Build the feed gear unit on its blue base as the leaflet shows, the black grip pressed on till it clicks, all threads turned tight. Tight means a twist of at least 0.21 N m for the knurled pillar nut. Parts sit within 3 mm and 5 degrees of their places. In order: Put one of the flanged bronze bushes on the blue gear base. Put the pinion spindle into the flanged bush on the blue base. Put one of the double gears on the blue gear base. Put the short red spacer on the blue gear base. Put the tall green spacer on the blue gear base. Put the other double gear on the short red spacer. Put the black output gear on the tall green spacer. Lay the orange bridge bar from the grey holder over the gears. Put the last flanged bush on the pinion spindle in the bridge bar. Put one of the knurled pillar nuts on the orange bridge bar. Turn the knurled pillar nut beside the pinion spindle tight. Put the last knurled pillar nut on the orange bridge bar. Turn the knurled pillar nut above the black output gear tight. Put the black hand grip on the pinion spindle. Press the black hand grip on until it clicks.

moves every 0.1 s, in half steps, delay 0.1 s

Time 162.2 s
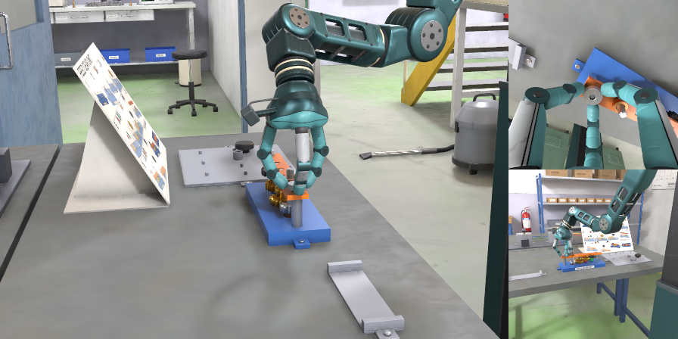C516 R514584517499600500460499591028t500477652i518511651m480512652e566530565

R499500499501416499500
R499498499499434499500
R500498500499462499500
Rt500499500i501501500
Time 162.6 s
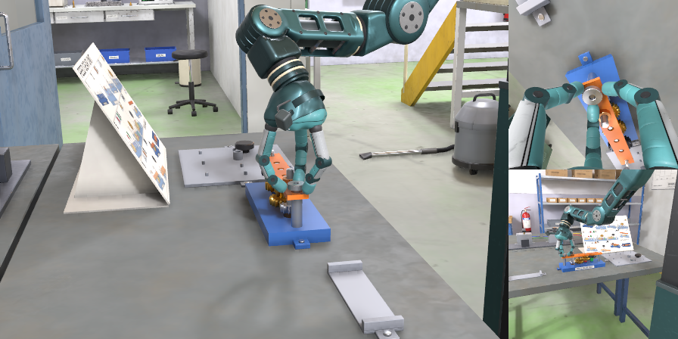C516 R514584517500600499422500563030t500476652i520511651m479512652e558523560

Ri502501501m499501501
hold
Rt500502501i499500501m501499501
R500500500501502501500t500504500i496498500m504498500
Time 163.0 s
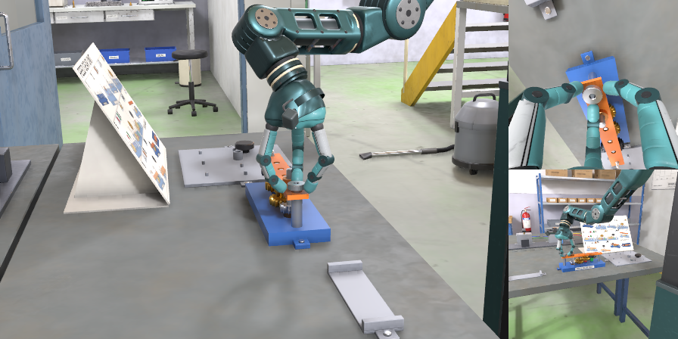C516 R514584517500600500421500561032t500476652i521512652m478512653e558522560

R500500500501504501500t500504500m505497500
R500502500500504500500t500501499i498499499m502499499
R500500500500510500500t500505498i495497497m506497497
R499500501500528500500t500508496i490494495m510494494
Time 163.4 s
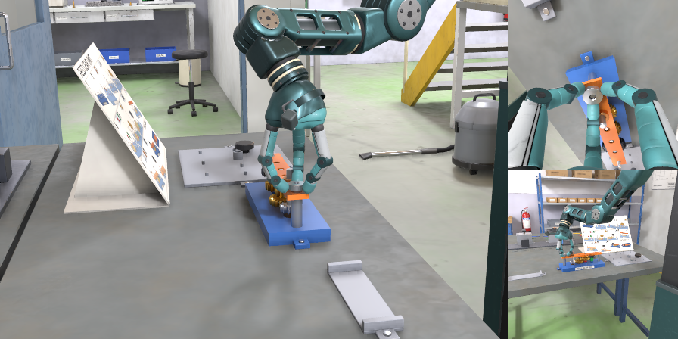C516 R514584517499600500424499565025t500478652i518510652m482510652e559523560

R499500501500548500500t500507497i493496496m507496496
R500498500500570500500t500508497i492495496m508495496
R500498500499584501500t500509496i491495495m509495495
R500500500499590501500m510494495
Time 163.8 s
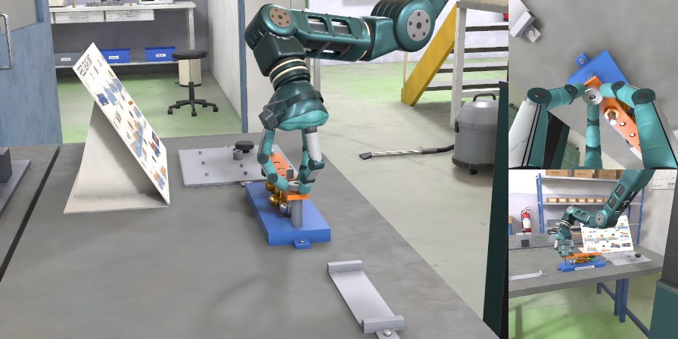C516 R514584517500600500471500596022t500479651i516509651m483510651e566530565

R500500500499592501500t500509496
R500498500499590501500t500510496i490494495m511493494
R500498500500588500500i489493495m512493494
R499498499500578500500t500511495i488493494m513492493
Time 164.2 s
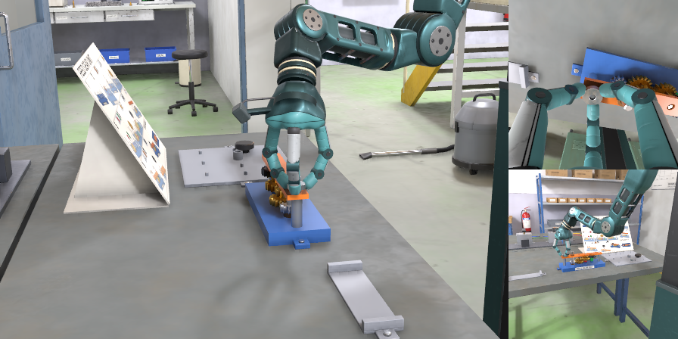C516 R514584517500600500530500595022t500480651i516509651m483510651e575536568

R497498500499564501500m513492493
R497498500499538501500m513492493
hold
hold
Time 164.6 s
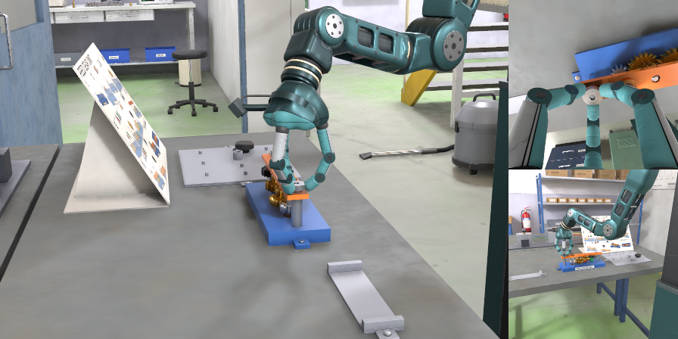C516 R514584517500600500558500581022t500480651i516509651m483510651e579537568

hold
R499500501500500500500
hold
hold
hold
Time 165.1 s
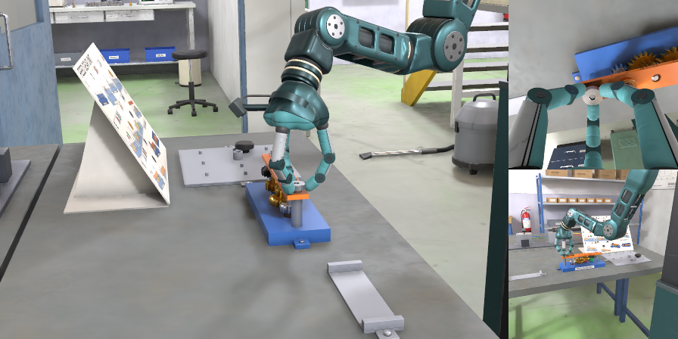C516 R514585517499600500559501581022t500480651i516509651m483510651e579538568

R497500500500496500500t500506497i493496496m508495496
R499498499500490500500t500501500i499499500m501499500
R499498499501476499500t500499500i501500500m499500500
R497500500501458499500t500499500i501501500m499501500
R499500501501434499500t500498499m499501499
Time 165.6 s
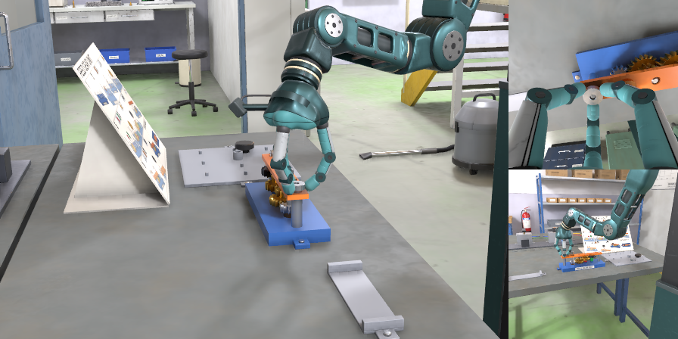C516 R514584517499600500548500588026t500478652i518510652m481511652e577537568

R501500501501414499500
R500500500500404500500t500499500i501500500
R500500500499404499500i502501500
R500500500500404497500m499501501
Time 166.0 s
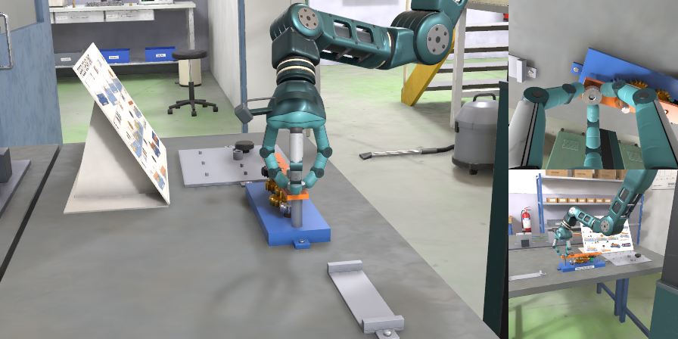C516 R514584517499600500486500599027t500477651i518510651m481511651e568532566

R499500499500406500500t500499501i502501501
R500500497500418500500i502501501m498501501
R501500499501434499500
R500498500500462500500t500499500
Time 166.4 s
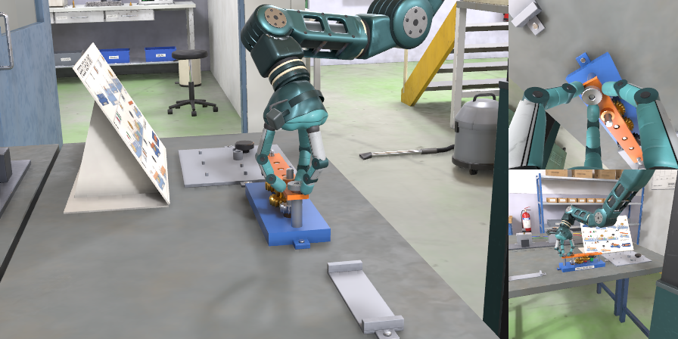C516 R514585517499600500425500566031t500476652i520512652m479512652e559523561

R500498500500488500500i501501500
hold
hold
R499500501500502500500t500502500i498499500m501499500
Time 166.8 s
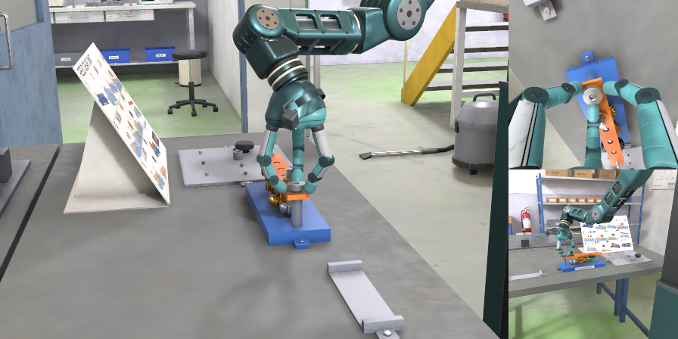C516 R514584517499600500421500561033t500475652i521512652m479512652e558523560

R499500501500504500500t500504500i497498500m503498500
R500500500500506500500
R500500500500510500500t500504500i497498500m503498500
R500500500500534500500t500501499i498499499m502499499
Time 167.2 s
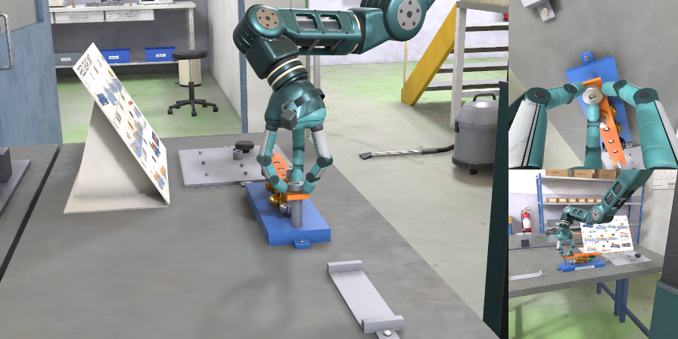C516 R514584517500600500423500564027t500478652i519511652m481511652e559523561

R500500500500564500500t500505498i494496497m506496497
R500502500499590501500t500506497i493496496m507496496
R499500501499608501500t500507497m507496496
R500500500500616500500t500508497i493496497m508495496
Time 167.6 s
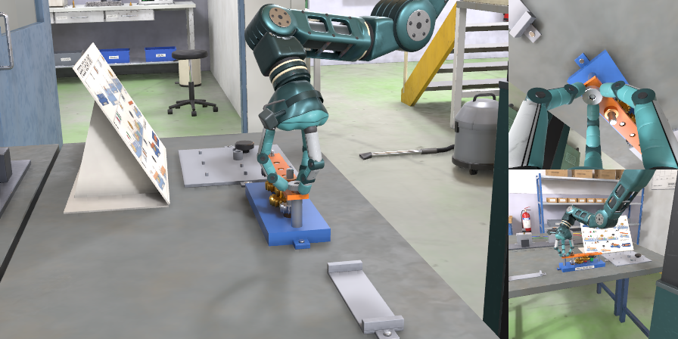C516 R514585517499600500467499594023t500479652i516509651m483510651e568532566

R500500500500616500500
R501500499499602501500
R500500497499582501500t500509496i494496497m510494495
R500500497499548501500t500510495i492495496m512492494
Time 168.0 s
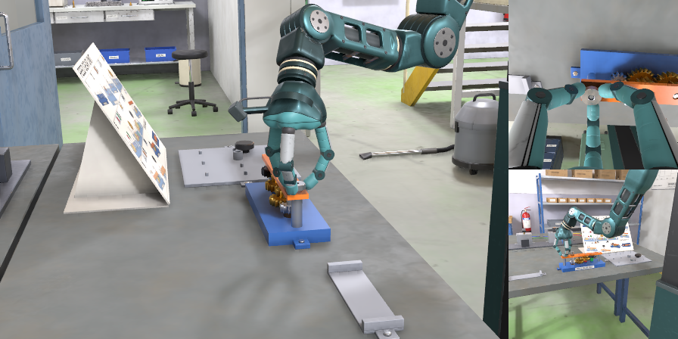C516 R514584518500600500545500589022t500479652i515509650m483510651e578537568

Rt500511495i490494495m513491493
Rm513491493
Ri491494495m513491493
R499500499500500500500m513491493
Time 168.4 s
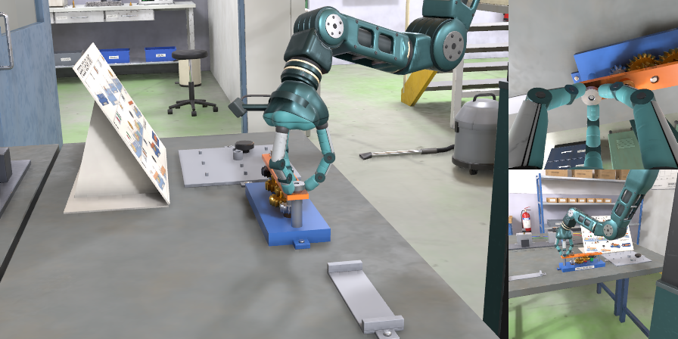C516 R514585518499600500557501582022t500479651i515508650m483510651e579537568

Rm513491493
Rt500511495m513491493
Rm513491493
Rt500510496i493495496m511492494
R499500499500498500500t500504499i497498499m505496498
R499500496501496499500t500499500i501500500m499500500
R499500496501482499500
R499500496499464499500t500498500i501501500m499501500
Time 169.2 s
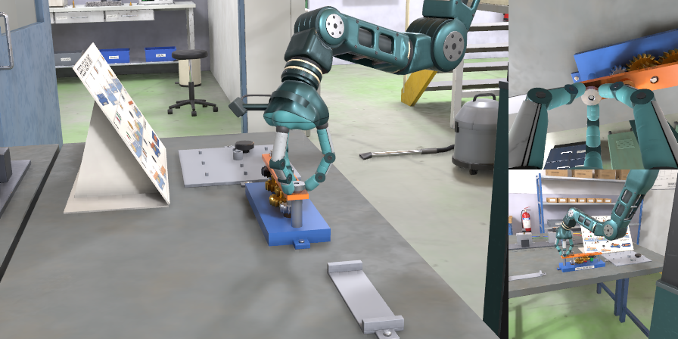C516 R514584517499600500555500584024t500478652i516509651m481511652e578537568

R500500497500440497500
R500500500501418499500t500499500
R500500500500406500500i500500499
R500500500500404500500
